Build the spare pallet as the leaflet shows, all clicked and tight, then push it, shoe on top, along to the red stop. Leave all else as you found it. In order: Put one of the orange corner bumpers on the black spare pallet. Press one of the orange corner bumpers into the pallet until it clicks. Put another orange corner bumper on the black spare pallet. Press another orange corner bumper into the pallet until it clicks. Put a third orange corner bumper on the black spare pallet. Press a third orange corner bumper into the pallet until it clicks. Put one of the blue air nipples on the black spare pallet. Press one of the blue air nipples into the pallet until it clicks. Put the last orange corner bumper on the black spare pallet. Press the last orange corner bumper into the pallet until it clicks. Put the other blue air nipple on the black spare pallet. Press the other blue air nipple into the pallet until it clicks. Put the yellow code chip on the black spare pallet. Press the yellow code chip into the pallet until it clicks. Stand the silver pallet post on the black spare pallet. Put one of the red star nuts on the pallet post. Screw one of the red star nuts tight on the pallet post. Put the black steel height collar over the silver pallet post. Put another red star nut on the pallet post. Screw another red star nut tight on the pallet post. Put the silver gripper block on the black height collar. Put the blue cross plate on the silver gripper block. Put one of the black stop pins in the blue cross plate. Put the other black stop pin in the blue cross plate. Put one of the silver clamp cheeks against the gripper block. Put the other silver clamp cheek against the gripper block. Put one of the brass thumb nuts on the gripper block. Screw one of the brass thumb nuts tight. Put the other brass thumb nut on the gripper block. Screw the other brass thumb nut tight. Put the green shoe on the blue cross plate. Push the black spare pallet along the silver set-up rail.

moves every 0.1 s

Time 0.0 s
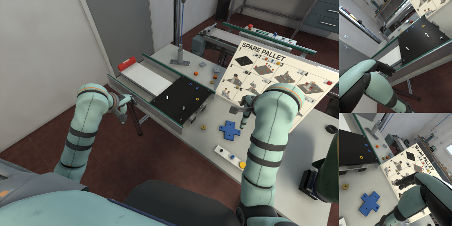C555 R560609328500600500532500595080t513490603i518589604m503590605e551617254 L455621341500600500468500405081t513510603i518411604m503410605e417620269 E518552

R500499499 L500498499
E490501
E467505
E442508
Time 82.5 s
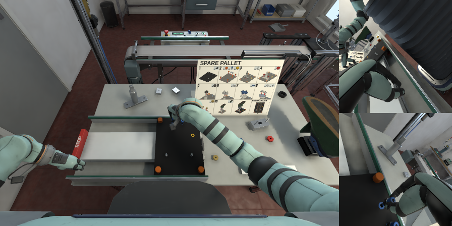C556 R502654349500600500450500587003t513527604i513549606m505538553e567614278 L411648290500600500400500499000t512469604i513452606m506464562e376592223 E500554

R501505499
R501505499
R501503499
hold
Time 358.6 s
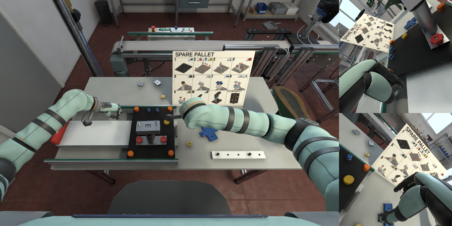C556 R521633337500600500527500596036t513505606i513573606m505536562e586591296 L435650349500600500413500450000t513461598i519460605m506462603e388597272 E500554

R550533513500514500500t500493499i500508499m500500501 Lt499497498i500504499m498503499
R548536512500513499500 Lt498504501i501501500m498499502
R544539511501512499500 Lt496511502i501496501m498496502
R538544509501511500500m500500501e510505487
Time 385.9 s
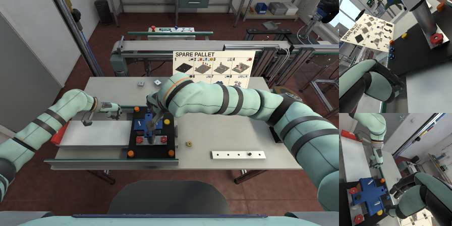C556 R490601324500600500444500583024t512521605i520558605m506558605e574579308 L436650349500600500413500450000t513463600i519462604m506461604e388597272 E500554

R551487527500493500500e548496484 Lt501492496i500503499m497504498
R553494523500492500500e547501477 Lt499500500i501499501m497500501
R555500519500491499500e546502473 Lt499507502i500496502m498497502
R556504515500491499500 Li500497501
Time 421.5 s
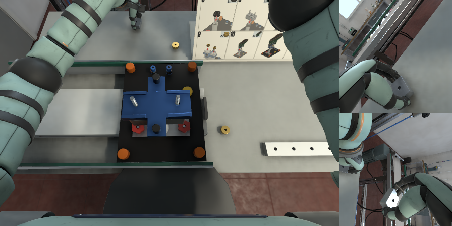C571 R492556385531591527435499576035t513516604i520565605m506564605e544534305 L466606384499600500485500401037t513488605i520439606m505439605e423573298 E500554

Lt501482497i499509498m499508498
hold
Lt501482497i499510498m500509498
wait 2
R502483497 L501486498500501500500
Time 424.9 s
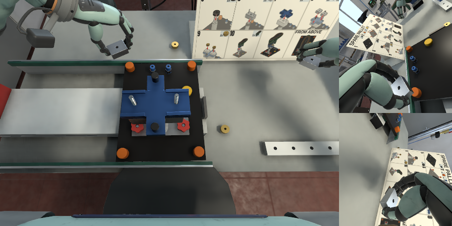C571 R592584318520591536413499550035t513517604i519565605m506564605e629565229 L467570319500600501413500450035t512487605i520440606m505440605e388564284 E500554

Rt499512498i500496500m499491497
R499499498t499511498i500497500m500492497
Rt499510498i500498500
Rm500493498
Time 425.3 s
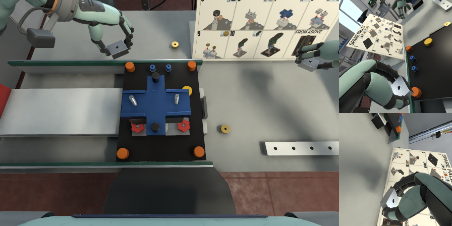C571 R592584318520591535413499550035t513516604i519565605m506564605e629566229 L467570319500600501413500450035t512487605i520440606m505440605e388564284 E500554

hold
R499498499 L498498499
R498498500
hold
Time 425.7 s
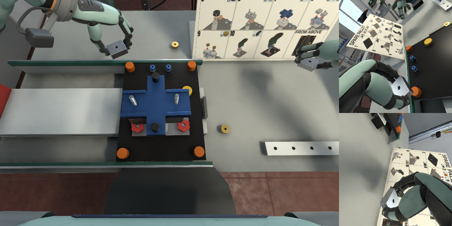C571 R591584318520591535413499550035t512516604i519565605m506564605e629566229 L467570319500600501413500450035t512487605i520440606m505440605e388564284 E500554

L499499499
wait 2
R499496498 L499496499
R499490498e502486499 L499491499e496485496
R499484498501500500500e503473497 L500485498e493470491
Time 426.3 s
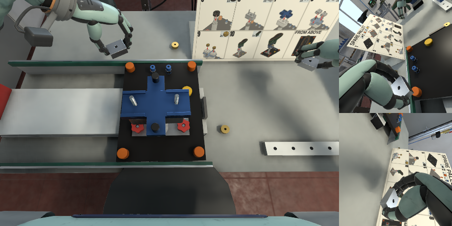C571 R591584318520591535413499550035t512516604i519565605m506564605e630564229 L467570319500600501413500450035t512487605i520440606m505440605e387562284 E500554

R499479497e502466496 L499479497501500499500e493463489
R500476497t500511498i500497500m499492498e502464498 L499476497e495462490
R500472499i500498500e502462499 L499472498e497461492
R499474500e502464500 L500474500e499465493
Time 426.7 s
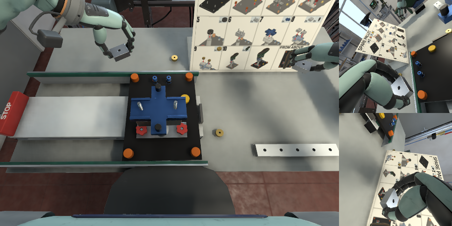C567 R591585325520591536413499550035t512516604i520565605m505564605e631560234 L467571325501600501413501450035t512487605i520440606m505440605e385555286 E500554

R499478499e501470499 L499478500e500471493
R500479499m500492498e500473499 L499480499e501474493
R499478498501500500500e500473499 L499479499e502474494
R499480498e500475500 L500480499e502476495
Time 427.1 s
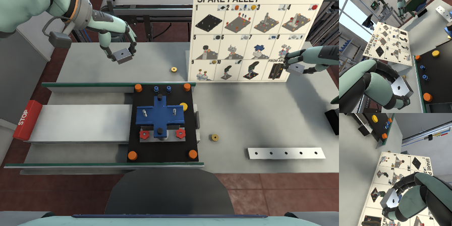C565 R591586330520591536413499550035t512516604i520565605m505564605e631556238 L467572331501600501413501450035t512487605i520440606m505440605e384552288 E500554

R500481499i500497500e499478501 L500482498e502478495
R500480499e499478501 L499480499e502477495
R499479499e499477501 L499479499e502476495
R499479499e499477502 L499479499e502476495
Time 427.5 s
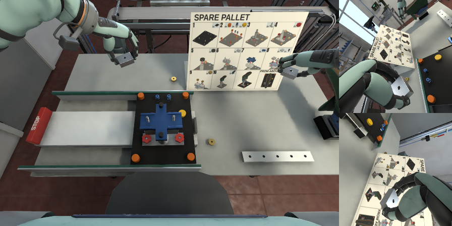C562 R591588335520591536413499550035t512516604i520565605m505564605e631556243 L467574336501600501413501450035t512487605i520440606m505440605e385552291 E500554

R499479498e499476501 L499479499e502475496
R499481499e499480501 L499482499e502478496
R500481499e499480502 L499481500e502478496
R499480499499500500500e499478502 L499480500e502477497
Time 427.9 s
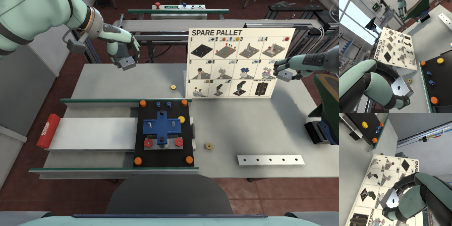C560 R591590341520591537413499550035t512516604i520565605m505564605e631557248 L467576341501600501413501450035t512487605i520440606m505440605e385552294 E500554

R499482499e499480502 L499482499e502478497
R500483499e499482501 L499484499500500500500e502479497
R499486499e499484501 L499487499e502481497
R499492499e499488501 Le502487498
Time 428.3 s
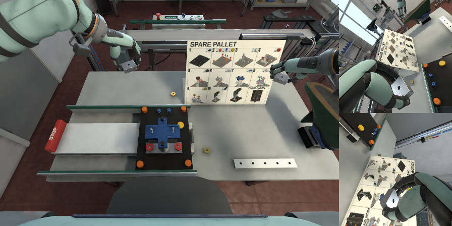C558 R591592344520591536413499550035t512516604i520565605m505564605e631557251 L467578345501600501413501450035t512487605i520440606m505440605e386551296 E500554

Re499495502 L499498500500500500500
hold
hold
hold
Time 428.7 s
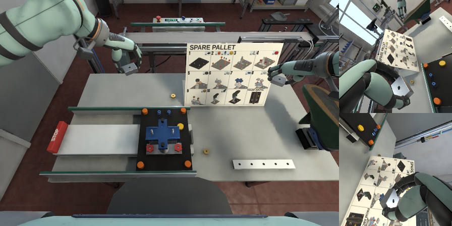C558 R591594345520591535413499550035t512516604i520565605m505564605e630557252 L467580346500600501413501450035t512487605i520440606m505440605e386552296 E500554

hold
L508498487500502500500
L517501476500505500500
L524503468500508500500
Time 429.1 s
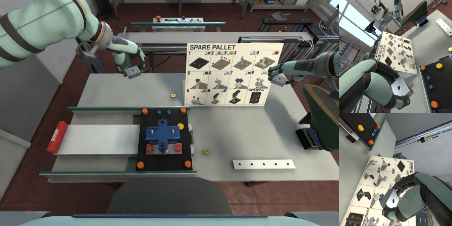C558 R591593345520591536413499550035t512516604i520565605m505564605e631557252 L470580342500600501412501452035t512487605i520440606m505440605e387552296 E500554

L528505463500511500500
L529506461499514500500
L530507461499516500500
R499498499 L529508461499516500500
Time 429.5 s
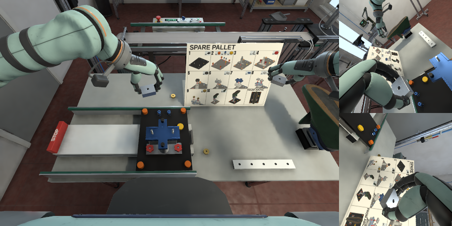C558 R591593345520591536413499550035t512516604i520565605m505564605e630557252 L484584324500600500404500472035t512487605i520440606m505440605e392554301 E500554

L529509461500515500500
L529512461500514499500
L527514464499512499500
L520516472499509500500
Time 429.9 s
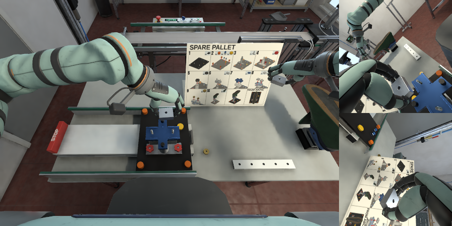C558 R591593345520591536413499550035t512516604i520565605m505564605e630557252 L497590307500600500400500493035t512487605i520440606m505440605e402560306 E500554

L513516481500506500500
L505510490
L500502496
hold
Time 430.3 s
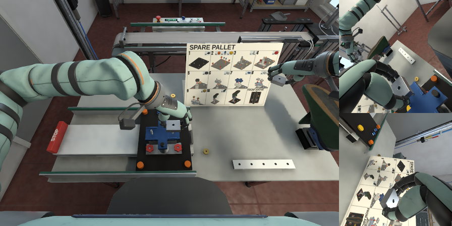C558 R591593345520591536413499550035t512516604i520565605m505564605e630557252 L501595303500600500400500498035t512487605i520440606m505440605e405564307 E500554

Rt501511498i499497499
L499499499t500482497m500509497
L499504500
L499509501500499500500
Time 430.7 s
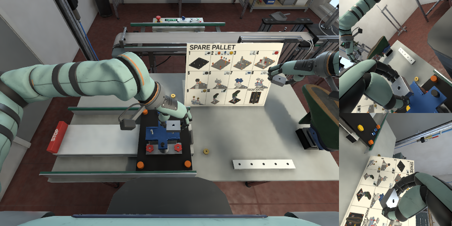C558 R591593345520591536413499550035t513516604i519565605m505564605e630557252 L501596303500600500400500499035t512487605i520440606m506440605e405564307 E500554

L498510500e500513496
L498508499
L499504499
hold
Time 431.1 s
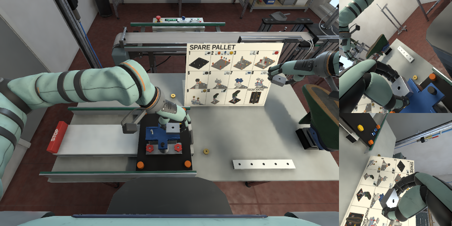C558 R591593345520591536413499550035t513516604i519565605m505564605e630557252 L501600303500600500400500498035t511487605i520440606m506440605e405569306 E500554

hold
Lt502482497
L499499499500501500500
L499502499500505500500
L499504499500508500500
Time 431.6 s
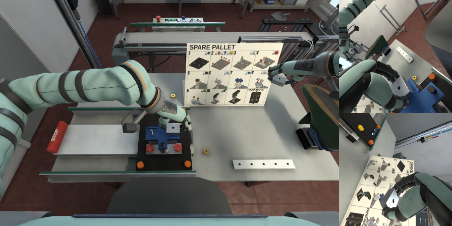C558 R591593345520591536413499550035t513516604i519565605m505564605e630557252 L501601303500600500400500501035t512487605i520440606m506440605e405569306 E500554

L499505498500509499500
L499505498500509499500
Rt499511498m500493498 L499505499500506500500
L499504499
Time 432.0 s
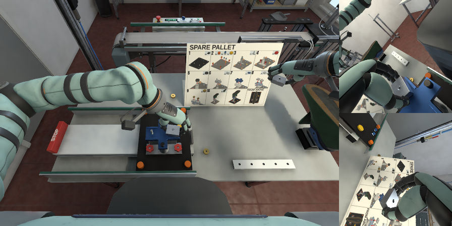C558 R591593345520591536413499550035t513516604i519565605m505564605e630557252 L501603303500600499401500513035t512488605i520440606m506440605e406571305 E500554

L499502499
hold
hold
L499498499500499500500
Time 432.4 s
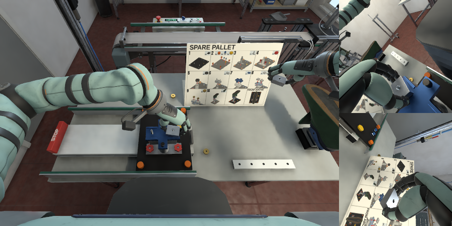C558 R591593345520591536413499550035t512516604i519565605m506564605e630557252 L501604303500600500401500513035t512488605i520440606m506440605e406572305 E500554

L499496499500497500500
L499497499501493500500
L499498499501491500500
L498498499500491500500
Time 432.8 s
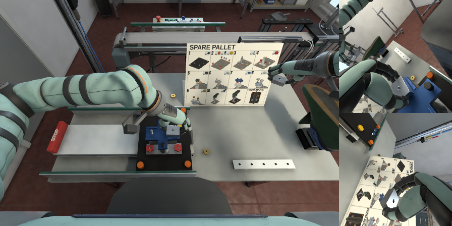C558 R591593345520591536413499550035t512516604i519565605m506564605e630557252 L501604303500600500400500502035t512488605i520440606m506440605e405571305 E500554

L499498499500491500500
L499500499
L499502499
L499502499t503482497m500509497
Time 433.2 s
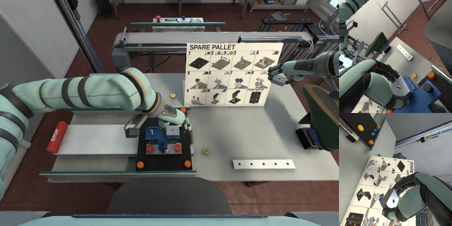C558 R591593345520591536413499550035t512516604i519565605m506564605e630557252 L500605303500600500400500496035t512488605i520440606m506440605e405571305 E500554

L499502499
hold
hold
L499499499500499500500t501486498i499507499m499506498
Lt500495500i500502500m500502500
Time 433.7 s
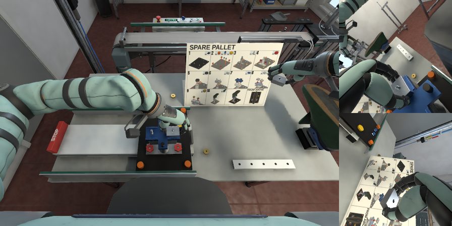C558 R591593345520591536413499550035t512516604i519565605m506564605e630557252 L501605303500600500400500496035t513488605i520440606m506440605e405572304 E500554

Lt500501500i500499500m500499500
Lt500501500i500499500
Lt500502500i500498500m500498500
Lt500502500i500498500m500498500
Lt500505500i500493500m500493500
Lt500503500
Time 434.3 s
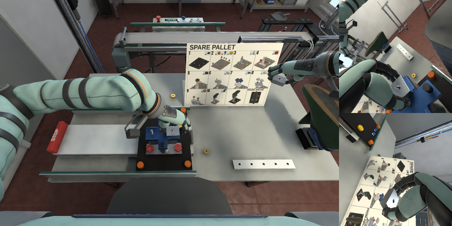C558 R591593345520591536413499550035t512516604i519565605m506564605e630557252 L501605303500600500400500496041t513491605i520437606m506437605e405572304 E500554

Lt500500499
Lt500497500
L499499499m499499500
hold
hold
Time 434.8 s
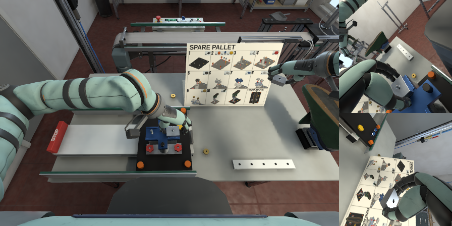C558 R591593345520591536413499550035t512516604i519565605m506564605e630557252 L501605303500600500400500496047t513490605i520432606m505431605e405572304 E500554

L498488499
L495478503500499500500
L486481515500496500500
L475489528500492500500
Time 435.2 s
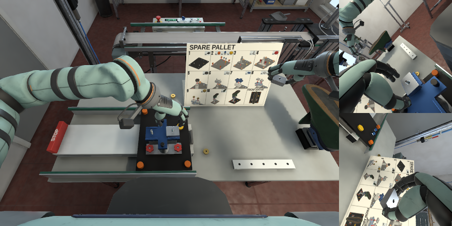C558 R591593345520591536413499550035t512516604i519565605m506564605e630557252 L496599308500600500400500491046t513490605i520432606m505431605e402567305 E500554

L467499538500488500500e474499484
L463507543500486500500
L462513544500484500500
L463517544501483500500
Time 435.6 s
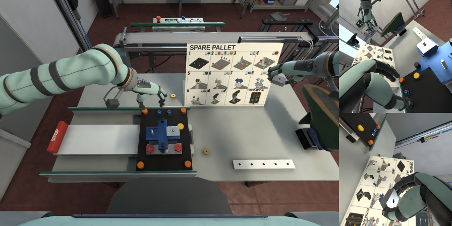C558 R591593345520591536413499550035t512516604i519565605m506564605e631557252 L481603328500600499405500469046t513490605i520432606m505431605e391567297 E500554

L465522543501484500500
L467524539500486500500
L474524529501489501500
L484522518501493501500
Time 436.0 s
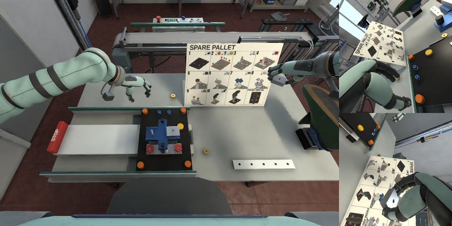C558 R591593345520591536413499550035t512516604i519565605m506564605e630557252 L468614343500600499412500452046t513490605i520432606m505431605e387571292 E500554

L492513508
hold
hold
hold
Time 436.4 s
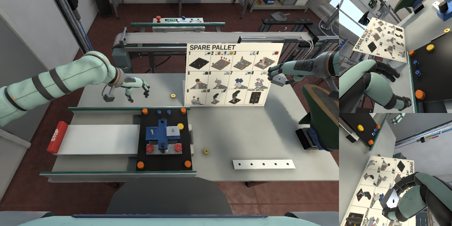C558 R591593345520591536413499550035t512516604i519565605m506564605e630557252 L467616345500600499413500450046t513490605i520432606m505431605e387572291 E500554

B498504500
B492514500
B485526500
B478537499
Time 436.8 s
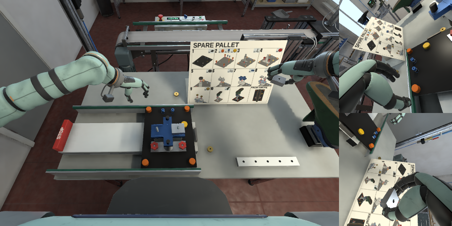C558 R590594344519592535413499550035t512516604i519565605m506564605e630557251 L466616344499600499413499450046t513490605i520432606m505431605e386572290 E500554

B474544499
B473545499
B475541499
B480532500
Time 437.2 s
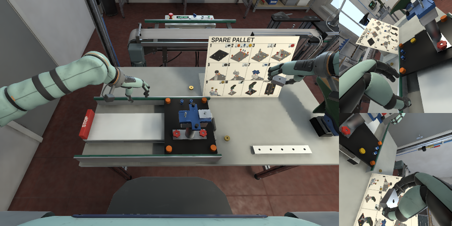C558 R592592345520591536413500550035t512516604i519565605m506564605e635557254 L468616345501600500413501451046t513490605i520432606m505431605e392572294 E500554

Ri501498500 B488520500
hold
hold
hold
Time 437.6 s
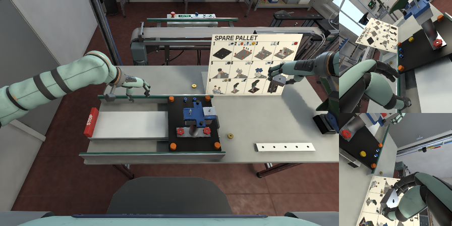C558 R592594345520591535414499550035t512516604i520565605m506564605e630557252 L468616345500600499413500451046t513490605i520432606m505431605e388572292 E500554

hold
hold
hold
hold
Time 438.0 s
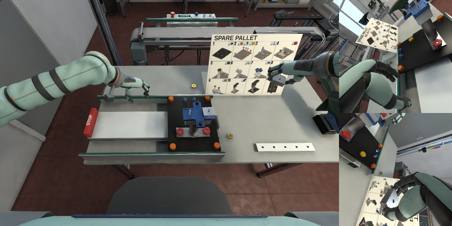C558 R591593345520591536413499550035t512516604i520565605m506564605e631557252 L467616345500600500413500451046t513490605i520432606m505431605e387572291 E500554

hold
hold
hold
R486497494500498500500
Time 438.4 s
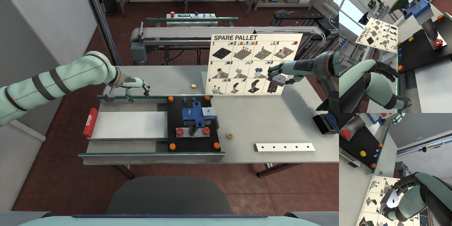C558 R590594344519591536413499550035t512516604i520565605m506564605e630557252 L467616345500600500413500451046t513490605i520432606m505431605e387572291 E500554

R471496488500496500500
R460496485500494500500
R454496484500491500500t501510498m500492498
R453496484500489500500t501511498i499497500
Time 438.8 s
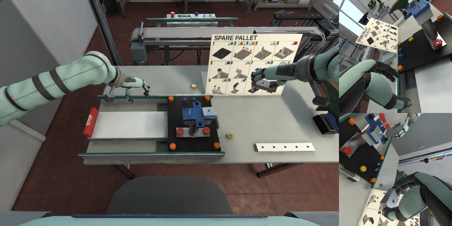C558 R575593340517591537409499542035t512516604i520565605m506564605e630557255 L467616345500600500413500451046t513490605i520432606m505431605e387572292 E500554

R453497483500488500500t501513498i499496500m500491498
R452497483500487500500t501515497i499495499
R452497483500486501500m499490497
R452497483500486501500e486517527
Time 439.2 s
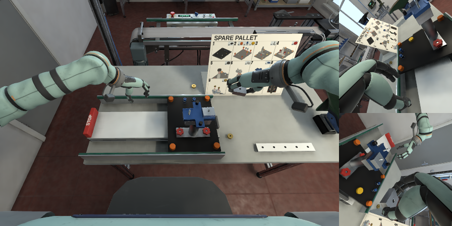C558 R552592332508591540402500521035t513517604i519565605m506564605e627562264 L467616345500600500413500451046t513490605i520432606m505431605e387572291 E500554

R452498483500486500500e483518530
R452499483500486500500e480516532
R452499483499487500500e477515533
R453501483499489500500
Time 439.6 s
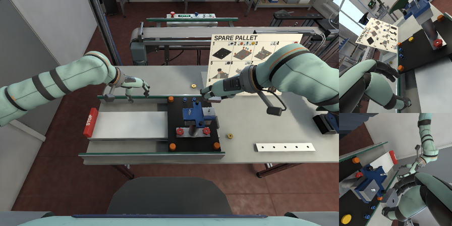C558 R533592326502591541400501503035t513516604i519565605m505564605e618569278 L467616345500600500413500451046t513490605i520432606m505431605e387572291 E500554

R455502484500491501500
R462505486500493501500
R472507489500495501500
R486504493
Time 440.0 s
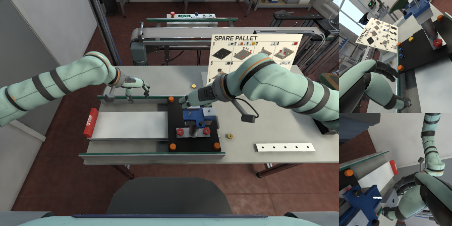C558 R515596320497591540400500492035t513516604i519565605m505564605e608575289 L467616345500600500413500451046t513490605i520432606m505431605e388572291 E500554

R497500497500499500500t499515497
R501499499t499513498i500497500m500492498
Rt499510498i500498500m500493498
hold
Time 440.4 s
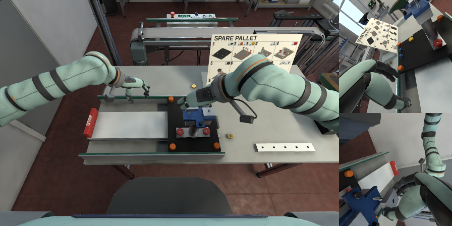C558 R515596320497591540400500491035t512516604i519565605m505564605e607575289 L467616345500600500413500451046t513490605i520432606m505431605e388572291 E500554

hold
hold
hold
R501499498
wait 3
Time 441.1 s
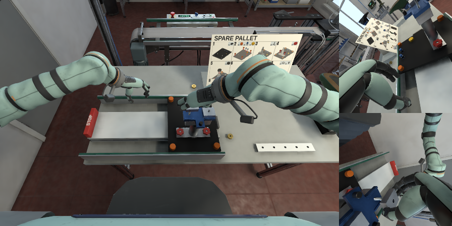C558 R515596320497591540400500491035t512516604i519565605m505564605e607575289 L467616345500600500413500451046t513490605i520432606m505431605e388572291 E500554

R499504499500501500500
R498508498
R498508498
R499507498
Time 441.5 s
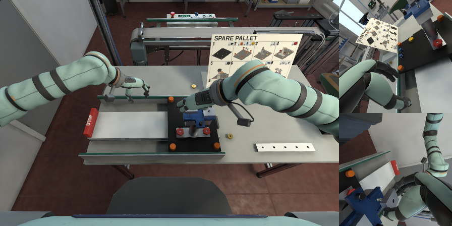C558 R515599319497591540400500492035t512516604i519565605m505564605e606577288 L467616345500600500413500451046t513490605i520432606m505431605e388572291 E500554

R500504498
hold
R500499499
hold
R500499499
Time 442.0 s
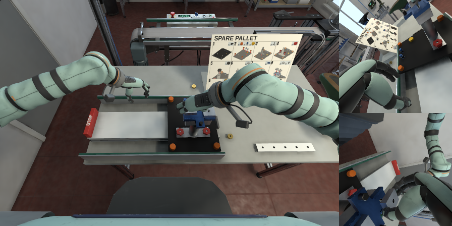C558 R514601319497591540400500492035t512516604i519565605m505564605e606579287 L467616345500600500413500451046t513490605i520432606m505431605e388572291 E500554

R500502499500496500500
R501505499500491500500
R501505499501490500500
R501505499500491500500
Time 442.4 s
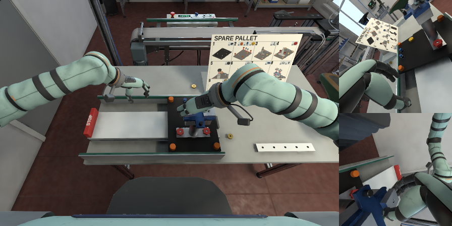C558 R514603319493591540402500482035t512516604i519565605m505564605e607579286 L467616345500600500413500451046t513490605i520432606m505431605e388572291 E500554

R501505499500495500500
R500504499e498508497
R500502499
hold
